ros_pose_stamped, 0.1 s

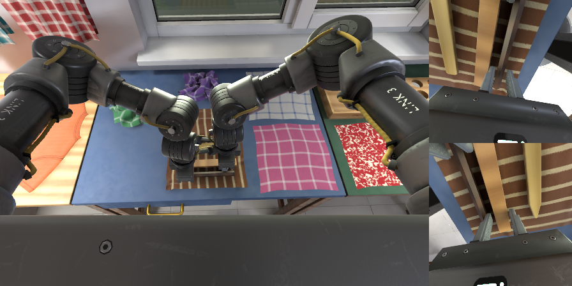R 398 -33 805, 0 0 -100, 100 5 0, 37. L 356 85 805, 0 0 -100, -100 -4 0, 25. Base. Head 0 62. Camera 115 0 1474, 47 0 -88, 0 -100 0
right_pose: {position: {x: 0.3978, y: -0.0334, z: 0.8052}, orientation: {x: 0.690, y: 0.724, z: 0.001, w: 0.002}}
right_gripper: {position: 0.0375}
left_pose: {position: {x: 0.3561, y: 0.0854, z: 0.8049}, orientation: {x: -0.721, y: 0.693, z: 0.002, w: 0.001}}
left_gripper: {position: 0.0248}
base: {forward: 0.0000, left: 0.0000, turn_left: 0.000}
head: {pan: -0.001, tilt: 1.081}

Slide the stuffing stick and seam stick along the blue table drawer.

right_pose: {position: {x: 0.3980, y: -0.0334, z: 0.8091}, orientation: {x: 0.689, y: 0.724, z: 0.002, w: 0.002}}
right_gripper: {position: 0.0426}
left_pose: {position: {x: 0.3553, y: 0.0854, z: 0.8077}, orientation: {x: -0.721, y: 0.693, z: 0.001, w: 0.000}}
left_gripper: {position: 0.0300}
head: {pan: -0.004, tilt: 1.082}
